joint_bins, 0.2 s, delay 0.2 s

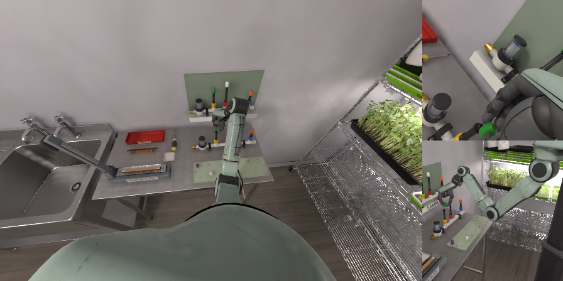R joints -14 33 100 22 -102 -27, 652 238 212, 0 -1 -100, 62 79 -1, 14, tips 19 39 148, 30 72 150, 8 72 149, -14 51 68. Torso joints 703. Base. Head 25 51. Camera 99 33 818, 57 26 -78, 42 -91 0

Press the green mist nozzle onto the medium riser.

127 129 127 128 128 128 0 128 125 128 129 129 128 128 129 128 128 128 128 128 128 128 128 128 128
